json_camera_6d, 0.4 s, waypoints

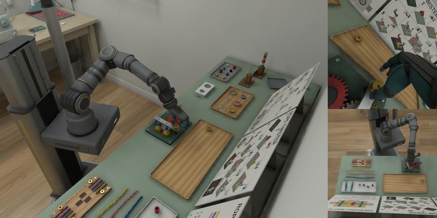R 78 80 1086, 0 76 65, 80 39 -46, 35, tips 6 2 104, 13 63 105, 5 36 62. Base. Camera 826, 0 -76 -65
{"arm": {"position": [0.078, 0.080, 1.086], "rotation": [0.603, -0.516, 0.608, 0.798, 0.393, -0.457], "gripper": 0.035, "thumb": [0.006, 0.002, 0.104], "index": [0.013, 0.063, 0.105], "middle": [0.005, 0.036, 0.062]}, "base": [0.000, 0.000, 0.000]}

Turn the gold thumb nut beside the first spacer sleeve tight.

{"arm": {"position": [0.072, 0.064, 1.081], "rotation": [0.539, -0.548, 0.639, 0.842, 0.346, -0.413], "gripper": 0.022, "thumb": [0.014, 0.016, 0.105], "index": [0.013, 0.063, 0.105], "middle": [0.005, 0.036, 0.061]}, "base": [0.000, 0.000, 0.000]}
